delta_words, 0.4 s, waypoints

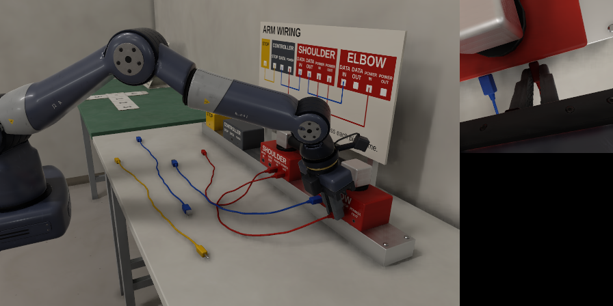R 220 402 706, 33 93 16, 43 0 -90, 12. Base. Camera 467, 0 36 93, 100 0 0

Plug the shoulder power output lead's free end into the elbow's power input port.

R left 1 near 1 tipaway 0 open 17 B500500500
